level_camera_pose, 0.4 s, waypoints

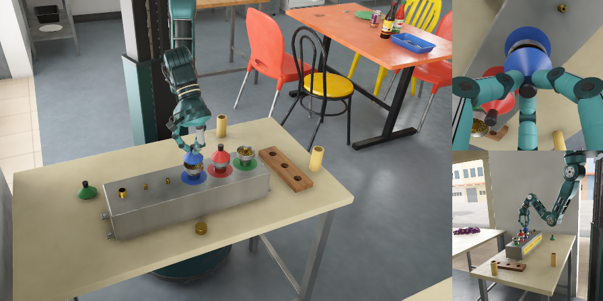R -73 624 861, 0 100 0, -51 0 86, 11, tips 0 -14 151, 12 7 151, -12 7 152. Base. Camera 831, 2 59 81, 100 -3 0
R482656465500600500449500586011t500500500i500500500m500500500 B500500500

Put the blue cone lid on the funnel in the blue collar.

R482659465500600500449500586000t500508497i490494495m512493493
